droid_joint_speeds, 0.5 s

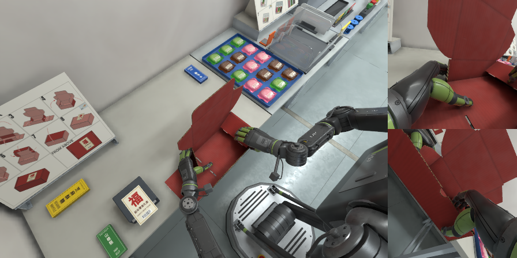R joints 29 18 -81 116 -26 -85 56, 387 21 823, 44 -13 -89, 84 40 36, 67, tips 18 4 124, 21 86 125, 4 86 125, -13 87 122, -27 89 109. L joints 1 41 -21 86 131 -26 -47, 470 205 795, 22 -81 -54, -94 -3 -34, 90, tips 37 7 123, 20 -107 124, 4 -91 126, -12 -107 122, -28 -105 102. Torso joints 435. Base. Camera 249 422 1597, 37 -31 -87, -64 -77 0

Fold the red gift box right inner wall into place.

[0.15, -0.10, 0.06, -0.11, 0.46, -0.28, -0.48, 0.49, -0.004, 0.007, 0.001, 0.000, 0.000, 0.000, 0.000, 0.002, 0.000, 0.002, -0.001, 0.000, 0.000, 0.000, 0.000, 0.00, 0.00, 0.00, 0.00, 0.00, 0.00, 0.00, 0.10, 0.000, 0.000, 0.000, 0.000, 0.000, 0.000, 0.000, 0.000, 0.000, 0.000, 0.000, 0.000, 0.000, 0.000, 0.000, 0.001, 0.000, 0.000, 0.000]
